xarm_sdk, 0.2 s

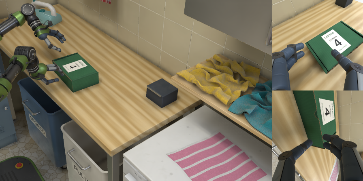R 408 -60 89, 83 0 -56, 56 -12 82, 25, tips 0 -22 145, 12 21 147, -12 20 147. L 511 112 161, 64 -41 -65, -63 -76 -13, 66, tips 0 43 146, 12 -41 146, -12 -41 146. Base. Camera -130 -1442 1102, 48 64 -60, 81 -58 3
right.set_servo_cartesian([408.1, -60.5, 89.5, 124.2, -5.5, 86.1])
right.set_gripper_position(168)
right.move_thumb(0.0, -21.5, 145.5)
right.move_index(11.5, 20.7, 146.7)
right.move_middle(-11.5, 20.4, 146.5)
left.set_servo_cartesian([510.7, 112.3, 160.7, -168.4, -48.6, -48.3])
left.set_gripper_position(447)
left.move_thumb(0.0, 42.7, 145.6)
left.move_index(11.5, -40.9, 146.3)
left.move_middle(-11.5, -40.6, 146.4)
base.move(0.0, 0.0, 0.0)

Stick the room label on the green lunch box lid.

right.set_servo_cartesian([415.4, -97.6, 113.8, 125.8, -10.0, 82.4])
right.set_gripper_position(216)
right.move_thumb(0.0, -25.5, 145.5)
right.move_index(11.5, 24.7, 146.7)
right.move_middle(-11.5, 24.4, 146.5)
left.set_servo_cartesian([513.4, 160.3, 174.3, -169.4, -50.6, -45.0])
left.move_thumb(0.0, 42.3, 145.6)
left.move_index(11.5, -40.5, 146.3)
base.move(0.1, -0.1, 0.0)
